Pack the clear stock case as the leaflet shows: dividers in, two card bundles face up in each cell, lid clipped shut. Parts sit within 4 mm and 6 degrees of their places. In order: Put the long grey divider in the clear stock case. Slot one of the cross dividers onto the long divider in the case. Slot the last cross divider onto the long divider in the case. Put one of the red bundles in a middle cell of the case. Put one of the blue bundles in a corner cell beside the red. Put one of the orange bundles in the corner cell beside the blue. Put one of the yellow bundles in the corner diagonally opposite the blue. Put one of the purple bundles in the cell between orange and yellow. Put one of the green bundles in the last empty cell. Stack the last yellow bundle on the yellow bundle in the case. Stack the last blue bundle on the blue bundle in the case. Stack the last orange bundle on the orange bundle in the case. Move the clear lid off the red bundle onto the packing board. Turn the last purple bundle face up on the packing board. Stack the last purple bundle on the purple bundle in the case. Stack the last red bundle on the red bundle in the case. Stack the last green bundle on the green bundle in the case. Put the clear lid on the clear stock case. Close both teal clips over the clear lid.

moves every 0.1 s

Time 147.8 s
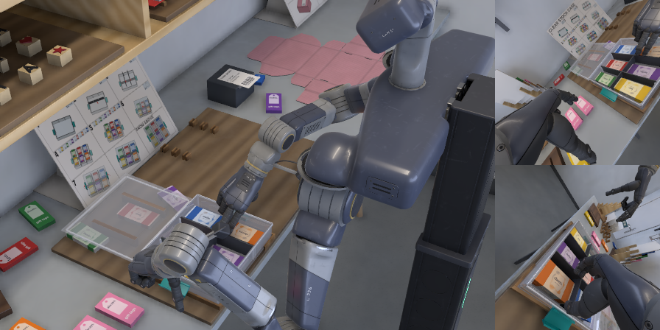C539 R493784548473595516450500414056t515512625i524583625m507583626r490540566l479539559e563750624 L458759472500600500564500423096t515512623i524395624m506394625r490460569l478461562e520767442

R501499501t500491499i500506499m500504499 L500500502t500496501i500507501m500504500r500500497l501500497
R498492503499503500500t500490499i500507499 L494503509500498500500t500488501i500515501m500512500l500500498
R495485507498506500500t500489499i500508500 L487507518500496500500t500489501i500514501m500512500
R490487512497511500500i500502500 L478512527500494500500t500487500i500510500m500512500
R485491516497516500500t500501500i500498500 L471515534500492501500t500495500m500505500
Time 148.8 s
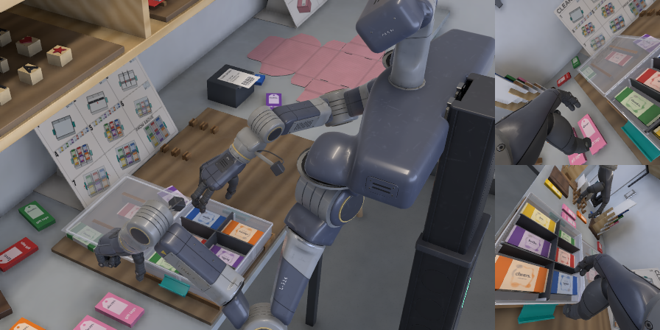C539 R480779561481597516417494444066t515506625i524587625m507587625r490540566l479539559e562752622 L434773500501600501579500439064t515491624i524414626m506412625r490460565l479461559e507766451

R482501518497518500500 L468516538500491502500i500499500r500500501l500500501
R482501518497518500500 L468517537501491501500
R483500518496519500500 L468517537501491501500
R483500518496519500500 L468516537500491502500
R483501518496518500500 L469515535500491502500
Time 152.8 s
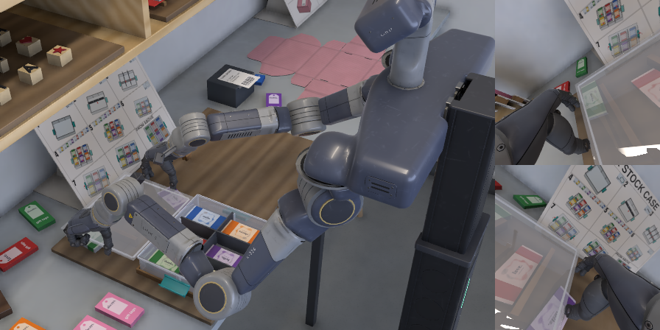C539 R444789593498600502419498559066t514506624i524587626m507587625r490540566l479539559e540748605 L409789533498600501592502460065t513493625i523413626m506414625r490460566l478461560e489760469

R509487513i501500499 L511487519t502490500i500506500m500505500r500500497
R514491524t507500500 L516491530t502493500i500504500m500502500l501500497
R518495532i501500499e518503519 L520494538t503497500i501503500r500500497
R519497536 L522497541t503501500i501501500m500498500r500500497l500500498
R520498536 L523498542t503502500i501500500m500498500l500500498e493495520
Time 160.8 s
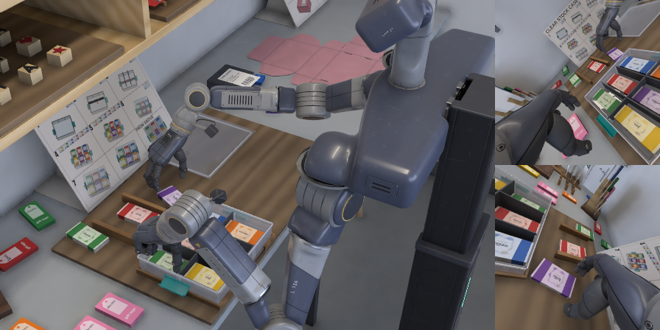C539 R449789590501600500421501439063t515508624i524586625m506586625r490541566l478540559e544743615 L456764495499600501570501429070t514495624i524411625m506411625r491459566l479461560e517771452

R498507493500497501500 L505489448499505499500
L505489451500505499500
L504491462500504500500
L503494474499503500500
L502496487
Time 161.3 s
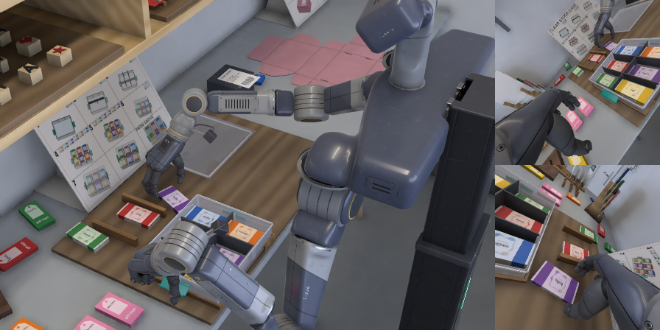C539 R448790588500600500423500437063t515508624i524586625m506586625r490541566l478540559e543744614 L458759472500600500564501423070t514495624i524411625m506411625r491459566l479461560e519767444

hold
hold
R502500500
hold
hold
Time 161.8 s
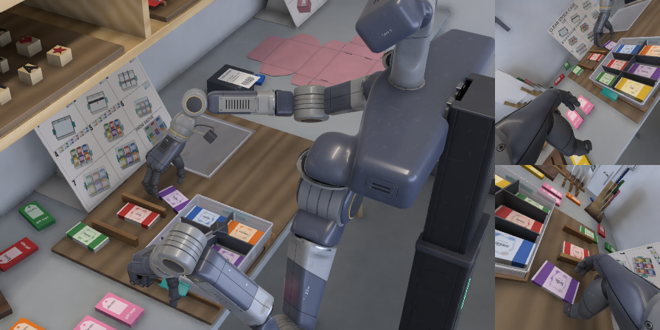C539 R448791588500600500423500437063t515508624i524586625m506586625r490541566l478540559e543744614 L458759471500600500564500423070t514495624i524411625m506411625r491459566l479461560e519767443

R502499501 L502500501
R502499502 L502500502
hold
hold
hold
R500506500t500505500i500495500m500495500
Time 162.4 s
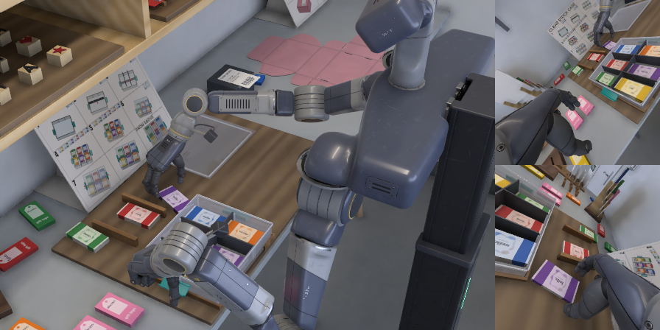C539 R448791588500600500423500437063t515508624i524586625m506586625r490541566l478540559e543744614 L458759472500600500564500423070t514495624i524411625m506411625r491459566l479461560e519767443

R500513500
R501512500t500505500i500495500m500495500
R501507501t500504500i500495500m500495500
Rt500504500i500495500m500495500
R501500500t500504500i500495500m500495500
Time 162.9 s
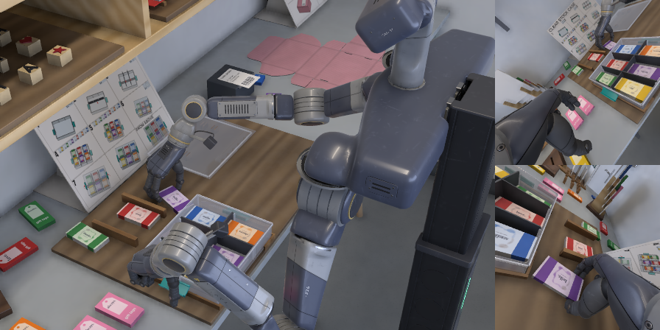C539 R448796589500600500423500437049t515514624i524578625m506578625r490541566l478540559e543745613 L458759472500600500564500423070t514495624i524411625m506411625r491459566l479461560e519767443

Rt500504500i500495500m500495500
Rt500501500i500499500m501500500
Rt500506500i500499500m500499500r500500499l501500499
Rt500511499i500497500m500497499r500500497l501500497
Rt501512498i499495499m500495498
Rt501513498i499493499m500493498r500500497
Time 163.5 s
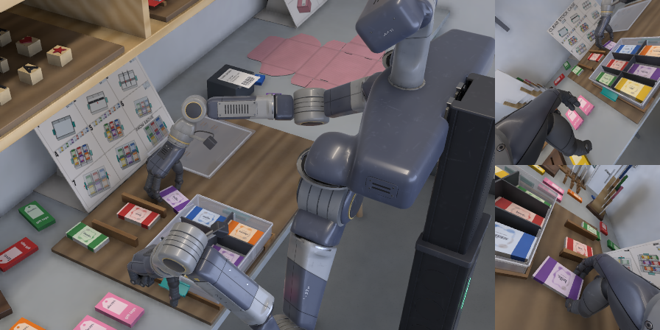C539 R448796589500600500423500437046t515516624i524577625m506577625r490541563l479540557e543745613 L458759472500600500564500423070t514495624i524411625m506411625r491459566l479461560e519767443

R502498500r500500497l500500498
R502488500l500500498
R502476499500499500500r500500497l500501498e498489507
R504463495500499501500
R509458487501498502500r500500497l500501498
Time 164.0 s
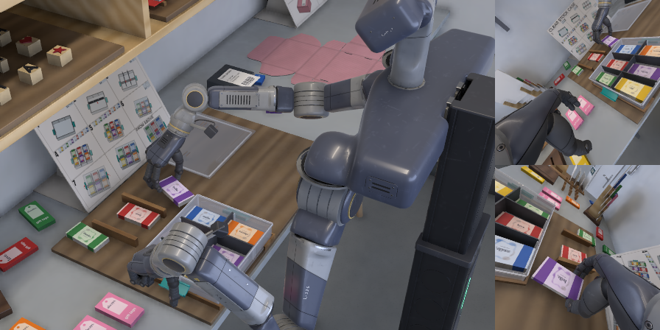C539 R449784587499600501423500436046t515516624i523576625m506576625r490540560l479541554e543742615 L458759472500600500564500423070t514495624i524411625m506411625r491459566l479461560e519767443

R518469473503495503500
R525484460505493504500
R530494453505492504500t504512499i500493499r499501498l500501498e510511501
R532497452504491505500e509511500
R532499452504491505500t507512499m499491499e506510497
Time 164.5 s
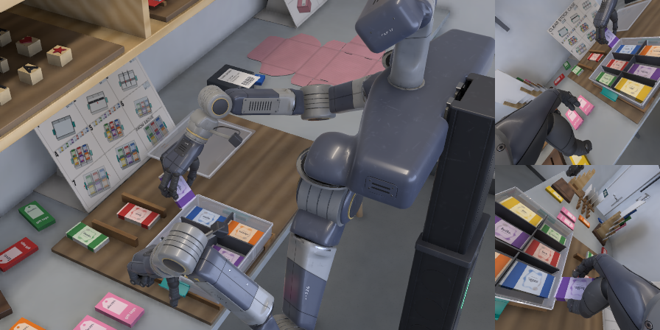C539 R461775566488599509433498426042t512517624i523571625m506578625r490541556l478542551e548745618 L458759472500600500564500423070t514495624i524411625m506411625r491459566l479461560e519767443

R531499451505492505500t507511499r500502499
R531502450505491504500t502511498i500497500m500494499
R528498453504492506500t499506499i500496500m500495500
R527497456504492506500t497497501i501500501m501499501r500498510l501497508
R518497474503495503500t498498502i501498501m500498502
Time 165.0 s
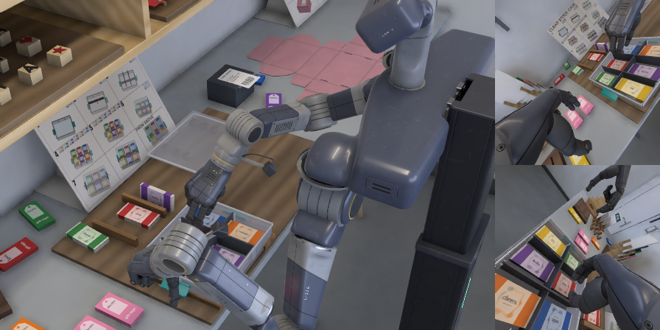C539 R475775540477596515445500417024t516528623i524568625m506567625r490541561l479540555e547749613 L458759472500600500564500423070t514495624i524411625m506411625r491459566l479461560e519767443

R507499492t499499502i500498501m500497501
Rt500503500i500496500m500496500
Rt500505500i500495500m500495500l500500501
Rt500505500i500495500m500495500
Ri500495500m500495500
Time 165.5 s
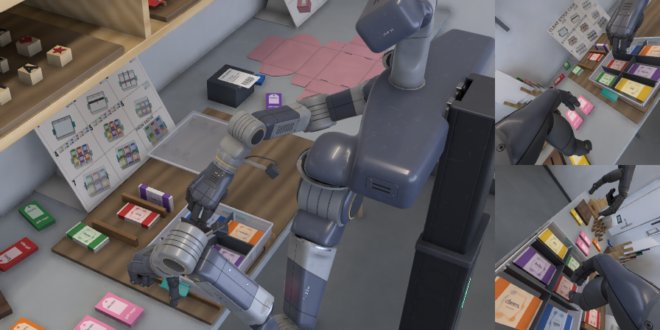C539 R476775540477596515445500416014t515532625i524561626m506561625r490541566l479539560e546749612 L458759472500600500564500423070t514495624i524411625m506411625r491459566l479461560e519767443

Rt500504500i500494500m500495500
Rt500505500i500494500m500495500
Rt500505500i500494500m500495500
Rt500505500i500494500m500495500
Rt500505500i500495500m500495500
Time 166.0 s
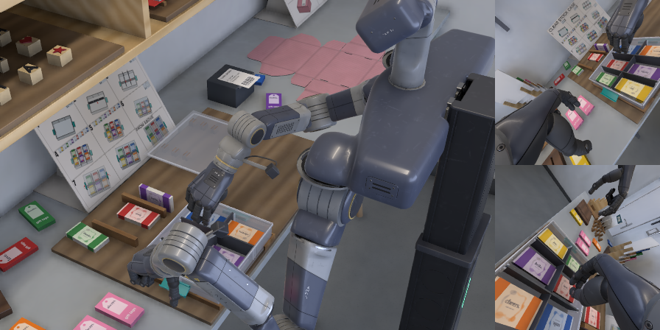C539 R476775540477596515445500416000t515539625i524553626m506553626r490541566l479539560e546749612 L458759472500600500564500423070t514495624i524411625m506411625r491459566l479461560e519767443

Rt500505500 Lt501502501i499497501m500506498
Rt500505499i499496499m500497499 Lt500508501i496491501m499526488
Rt500509497i498495498m500496498r500500498l500501498 Lt501513500i494487499m499539470
Rt501510496m500495497r500500497l501500497 Lt500513498i493488497m500536457
Rt501510496i499495498l501500497 Lt500509498
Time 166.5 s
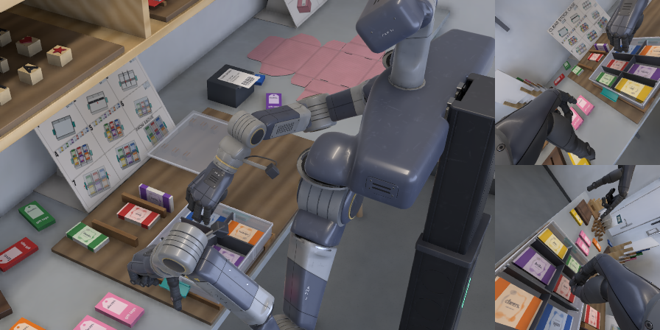C539 R476775540477596515445500416000t515543624i523551626m506550625r490541564l479539557e546749612 L458759472500600500564500423069t515509624i517397624m505454588r491459566l479461560e519767443

Rt501510496i499494498m499495498r500500497l501501497
Rt501511496m499495498r500500497l501501497 Lm501502493
Lm501500494
Rt501509497i498495498m500496498r500500497l500500498
R505499505t501504498i499500499m500500499r500500499 L500500506501500499500m500500498
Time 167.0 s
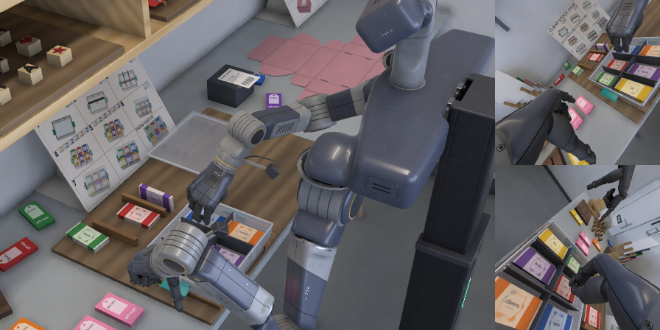C539 R476775540477596515445500416000t515543624i524550626m506550625r490540560l479540554e546749612 L458759472500600500564500423072t515512623i515395623m507456574r491459566l479461560e519767443

R510498515499501499500t500488501i501514502m501513501r500500502l500500502 L499502516503499498500
R516497527498503498500t500473502i502529502m500530502r500500504l500500503 L496505528505497496500e497499500
R522495539498503498500t500467501i501529501m500532501l500499503 L494506540507496494500e495499502
R526494545498503497500t500474500i499518499r500500502l500500502 L493507546509496493500e491502510
R527495546498504497500i498512498m500511499r500500502l500500502 L493509549510496493500
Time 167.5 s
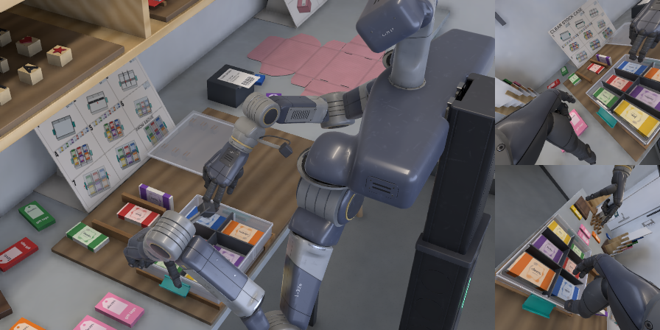C539 R486773559481597513441499419056t515511625i524580627m506583626r490540563l479539557e560753620 L455762492511599513569502427072t515512623i515395623m506457575r491459566l479461560e516767446

R526495546498504497500r500500502l500500502 L492510548509495493500
R526494546498504497500m500502499r500500502 L492509547509495493500
R527494546498504496500l500500501e538502511 L493509547510496492500
R527495546497504496500r500500501e537500510 L493509548510496493500
R526495547498504497500e536500507 L492509548509495493500
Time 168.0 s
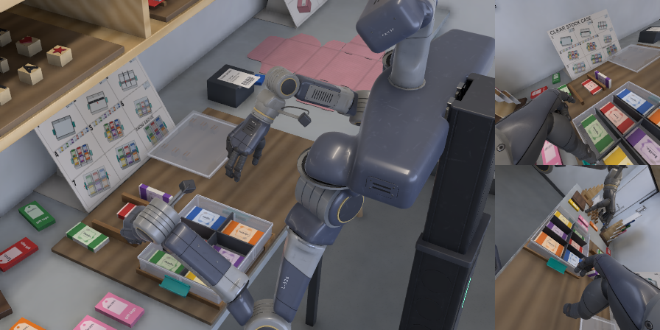C539 R501770584487599509435498424064t515507625i523586626m506586625r490540566l478539559e583756626 L450768519523592531575503434072t515512623i515395623m506457575r491459566l479461560e511770455

R526495546498504497500l501500501e533499504 L492509548509495493500
R526495546497504496500 L492509547510495493500
R526494547498504496500 L492509547510495493500
R526494546498503497500 L492510547510495493500
R526495546498503497500 L492510547510495493500
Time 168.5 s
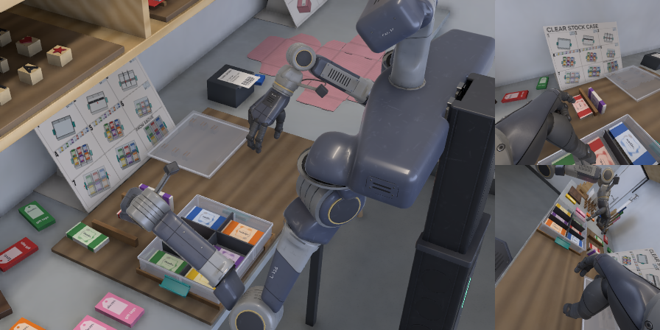C539 R515767609492600505430498429064t515507625i523586626m506586625r490540566l479539560e599756627 L446773546533581548581502441072t515512623i515395623m506457575r491459566l479461560e505770464

R526495546498504496500e520491504 L492510547510495493500
R526495545498504496500e518488506 L492510547510495493500
R526495545497504497500e516489505 L492512546509495493500
R525494544497504497500e513489506 L492515544509495494500
R522495538498503497500e509489506 L493516535508496495500
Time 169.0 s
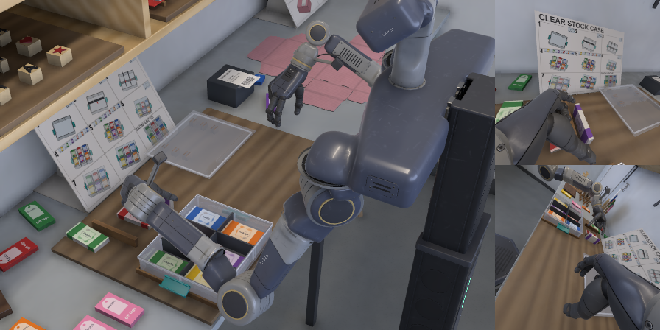C539 R529765634498600500424499435064t515507625i523586626m506586625r490540566l479539560e609750629 L442780572539567563585500447072t515512623i515395623m506457575r491459566l479461560e500769474

R516497528499502498500e505491505 L495515522505497497500
R510497516500502499500 L497511510503498499500
R504498505 L499505502
hold
hold
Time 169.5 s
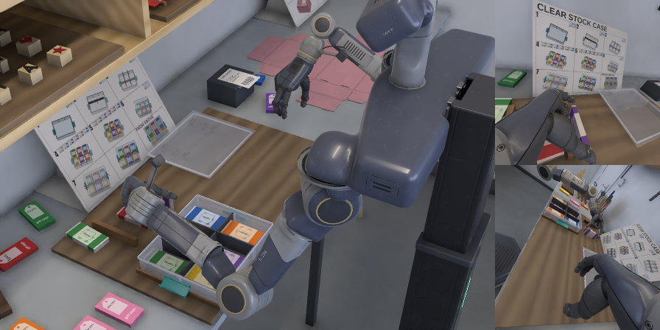C539 R533764640499600500423499436064t515507625i523586626m506586625r490540566l479539560e611748630 L441784577539563567586500449072t515512623i515395623m506457575r491459566l479461560e499769477

hold
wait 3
R500499498 L500499498
hold
R500500498
hold
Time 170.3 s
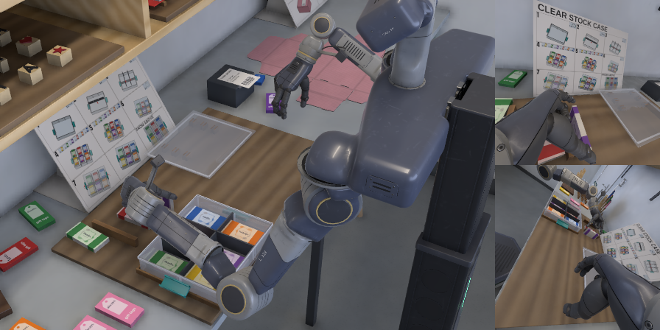C539 R533764640500600500423500436064t515507625i523586626m506586625r490540566l479539560e611748630 L441784577539563567586500449072t515512623i515395623m506457575r491459566l479461560e500769477

hold
hold
L500503500
L500508501
L500511501
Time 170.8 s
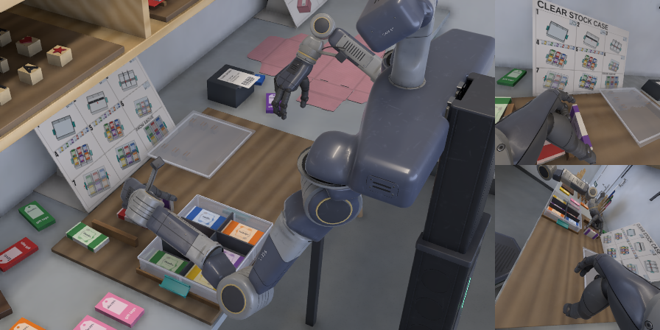C539 R533764640500600500423500436064t515507625i523586626m506586625r490540566l479539560e611748630 L441786577539563567586500449072t515512623i515395623m506457575r491459566l479461560e500769477

L500511499
L500510499
L501508499
L501504499
hold
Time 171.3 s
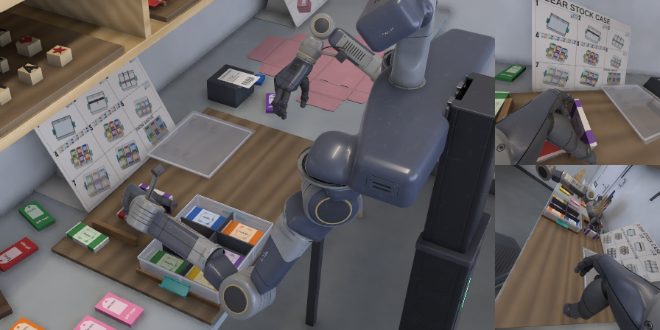C539 R533764640500600500423500436064t515507625i523586626m506586625r490540566l479539560e611748630 L441790577539563567586500449072t515512623i515394623m506457575r491459566l479461560e501770478

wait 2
L500500499t500495501i499512502
L500501499
Lt500499500i500506502
Lt500494502i500506502m500500499l500500499
Lt500488504i500511503m500500497r500500497l500500497
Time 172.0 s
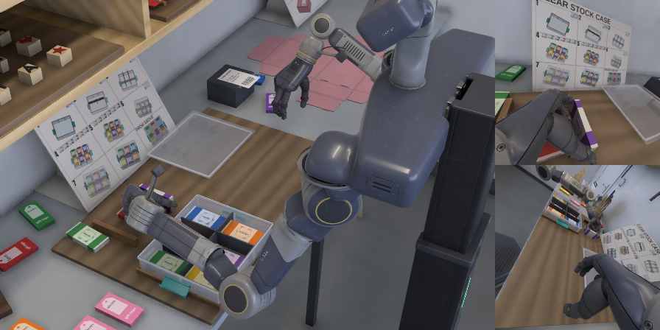C539 R533764640500600500423500436064t515507625i523586626m506586625r490540566l479539560e611748630 L441791577539563567586500449070t515513623i515399625m506457574r491459566l479461559e501770478

Lt500485504i500514503
R500499499 Lm500500497
Lm500500497r499500497l501499498
Lt499488503m500500497l501499498
L502500501497500501500m500500497r500500497l501499498
L503499503494500503500t499487503i500513502m500500497r500500497l500500498
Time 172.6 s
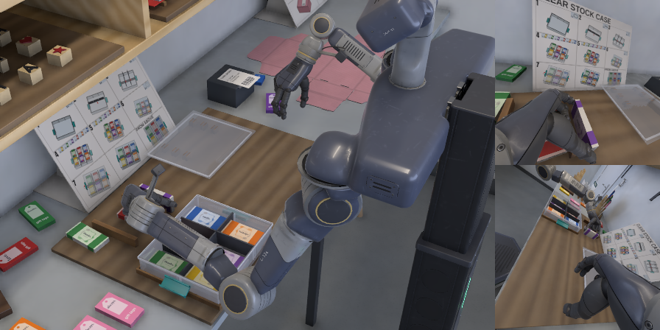C539 R532764640500600500423500436064t515507625i523586626m506586625r490540566l479539560e611748630 L441791577539565566586500449069t515512623i515400625m506457569r490459561l479460555e501769478

L505498506490501506500
L506498508487501507500m500500497r500499497l500500498
L506498508486500508500
L506498508486500508500m500500497l500499498
L507498508486500508500
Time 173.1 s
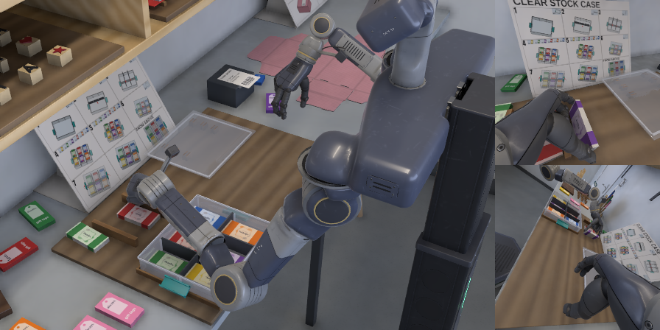C539 R532764640500600500423500436064t515507625i523586626m506586625r490540566l479539560e611748630 L443790581529582549586500449069t515512623i515400625m506456565r490459557l479460552e496766480

L506499508486500508500m500499498r499499499
L506499508486500508500
L506499508486500509500
L506499508486500509500
L506500507486500508500e486486516
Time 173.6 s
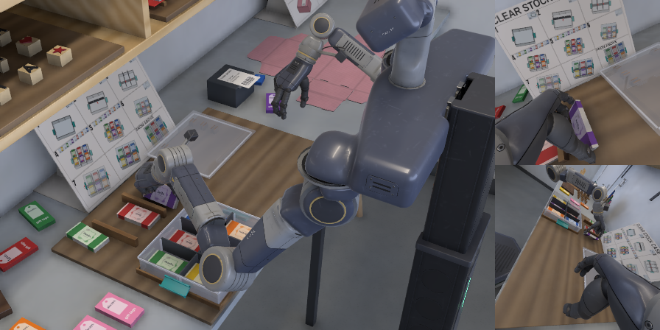C539 R532764640500600500423500436064t515507625i523586626m506586625r490540566l479539560e611748630 L445790585514596524586500449069t514511623i515400625m506455563r490458557l478459551e490762488

L505500507486500508500
L505500507486500508500
L506501508486500508500
L505502508486501508500
L505502507486501508500
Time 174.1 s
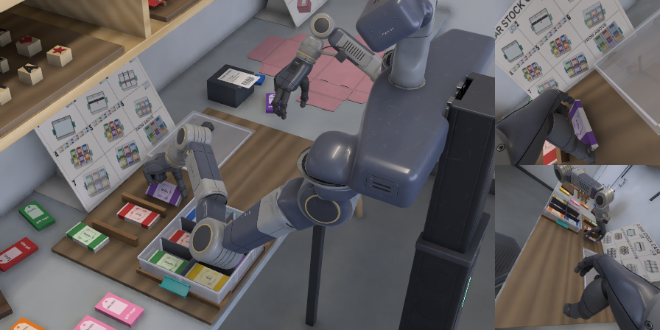C539 R532764640500600500423500436064t515507625i523586626m506586625r490540566l479539560e611748630 L447792588499600498586499449069t514511623i515400625m506455563r490458557l478459551e485754499

L505502506486500509500
L505503506487500509500
L505503507487500508500
L505504506486500508500
L505504506486500508500
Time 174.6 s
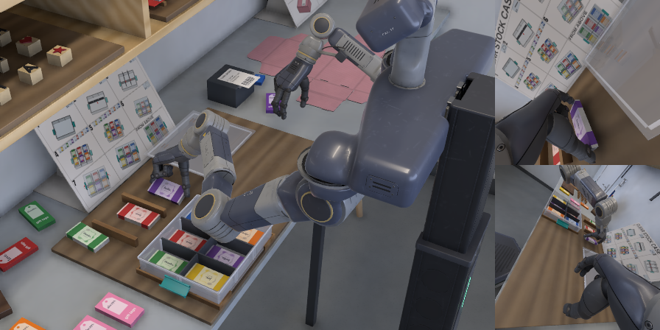C539 R532764640500600500423500436064t515507625i523586626m506586625r490540566l479539560e611748630 L449794592484594472586500449069t514511623i515400625m506455563r490458557l478459551e486747513

L505504506486500508500t501486503r500499499l500499499
L505504505486500508500
L504504504488500508500
L503504503490500507500
L502503502492500505500
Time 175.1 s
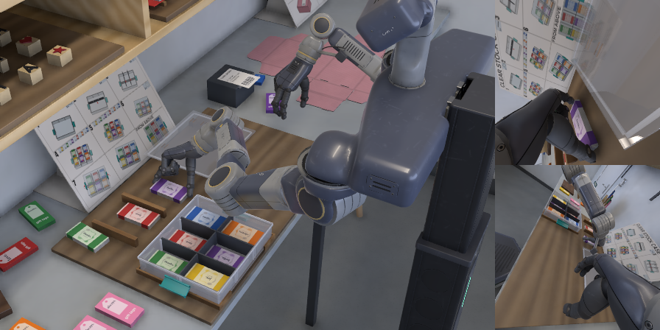C539 R532764640500600500423500436064t515507625i523586626m506586625r490540566l479539560e611748630 L451796594471581450586500450069t515511623i515400625m506455563r490457556l478458551e493742528

L502502501494501503500
L501500500497501502500
L501500499
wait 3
Lt500490503i501509502
Lt500497501i500503501
Lt500501500i500499500
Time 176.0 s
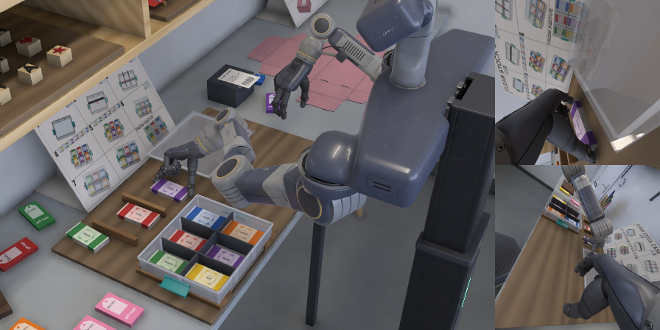C539 R532764640500600500423500436064t515507625i523586626m506586625r490540566l479539560e611748630 L451796595468577445586500449071t514512623i514398624m506455563r490457556l478458551e496741531

Lt500501500i500498500
Lt501503499i501498500
Lt501503499i501497499
Lt501501500i501497499m500501505r500502504l501502503
Lt501499500m500502507r500501504l500501503
Lt500498501m500501509r500502507l501502506
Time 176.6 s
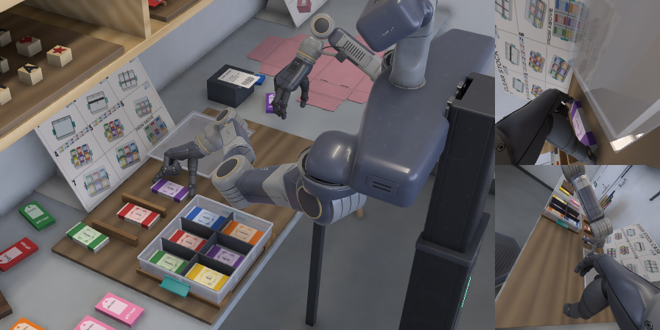C539 R532764640500600500423500436064t515507625i523586626m506586625r490540566l479539560e611748630 L451796595468577446586500449074t515515622i515395624m506457567r490459559l478459553e496741531

Lt500498501m500500506l500501503
Lm500499504r500500504l501502504
L500498499i500499500m500499502r500500502l501501503
L500497499t500498501i501500500r500500502
L500493498i500501500m500500501r500500502
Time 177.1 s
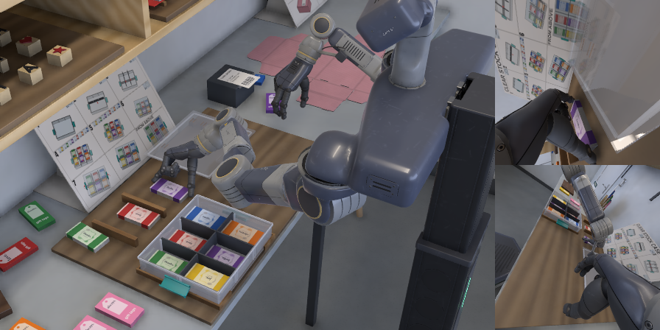C539 R532764640500600500423500436064t515507625i523586626m506586625r490540566l479539560e611748630 L451796595468577445586500449073t515513623i515394624m506456573r490459564l479461558e496741531

L500488498r500500502l500500501
L501485499
L501484499i500499500
L500489498
L500495498
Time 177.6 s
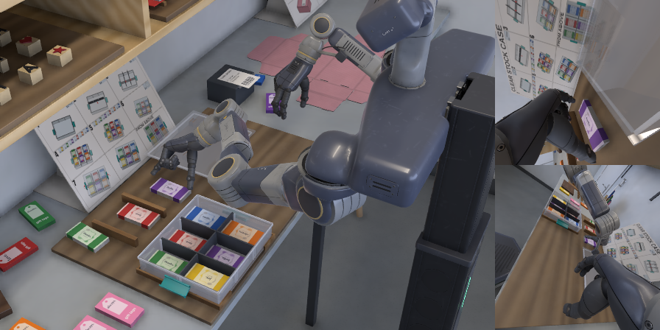C539 R532764640500600500423500436064t515507625i523586626m506586625r490540566l479539560e611748630 L451789595468577446586500449072t515512623i515394623m506456574r490459566l479461559e494739530

hold
hold
R491503492500498500500 L501491491501500499500e490499491
R480506484500497500500 L501484481502501498500e480502477
R470509477500496500500 L501482467504502497500
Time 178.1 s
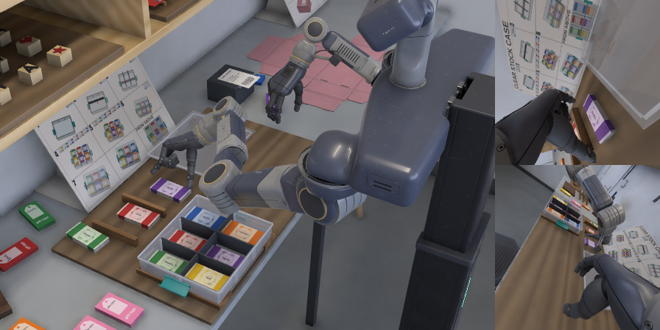C539 R527766636500600499425499434064t515507625i523586626m506586625r490540566l479539560e608749630 L451785590469579448585499448072t515512623i515394624m506456574r490459566l479461559e489740525

R464512472501496500500 L502483456505503496500
R460513470501495500500 L503485450505503495500
R459514469500494500500e468499504 L504486447506503494500
R458514470500495501500e467498503 L504487446506504494500
R458514470500495501500e465498501 L503488446506504494500
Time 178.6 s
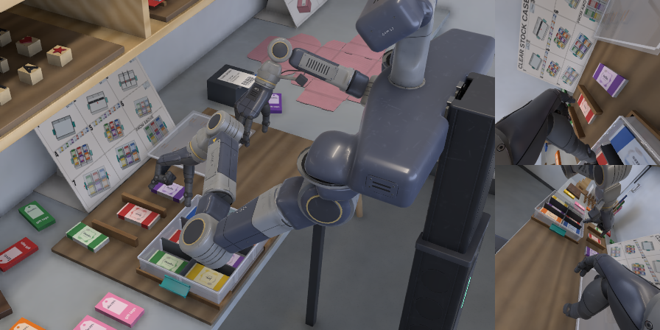C539 R504774620500600500432500427064t515507625i523586626m506586625r490540566l479539560e592749632 L453777563473588460581498441072t515512623i515394624m506456574r490459566l479461559e481750495

R458514469500495501500e462498499 L503489445505504494500
R458515469500494501500e460497497 L503489445505504494500
R458515469500494501500e459495494 L503489445506503494500e517513447
R458514469501495501500 L504489446506503494500e522511449
R458514470501495501500 L504488446506504495500
